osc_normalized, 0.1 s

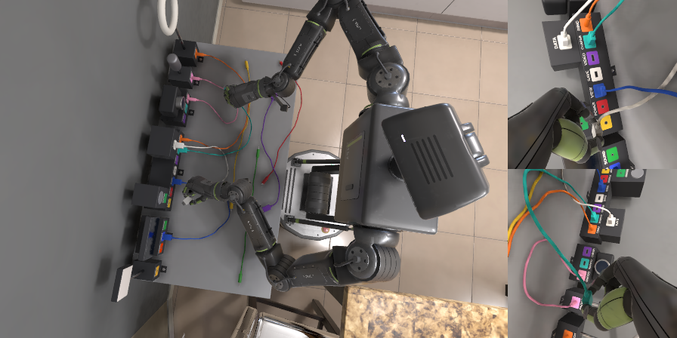R 481 -262 116, 62 -49 -61, 62 79 0, 6, tips 15 33 124, 16 62 125, 6 45 63, -10 43 56, -22 42 51. L 562 134 89, 53 60 -60, -74 67 2, 7, tips 15 -31 124, 16 -62 125, 7 -45 65, -10 -43 58, -22 -41 52. Base. Camera 340 145 1131, 2 -14 -99, -99 -15 1

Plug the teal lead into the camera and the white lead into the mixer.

[0.067, 0.039, -0.007, 0.005, 0.002, 0.120, 0.99, 0.000, 0.000, 0.000, 0.000, 0.000, 0.000, 0.000, 0.000, 0.000, 0.000, 0.000, 0.000, 0.000, 0.000, 0.000, 0.004, -0.048, 0.006, -0.003, 0.007, -0.110, 1.00, 0.000, 0.000, 0.000, 0.000, 0.000, 0.000, 0.000, 0.000, 0.000, 0.000, 0.000, 0.000, 0.000, 0.000, 0.000, 0.000, 0.000, 0.000]
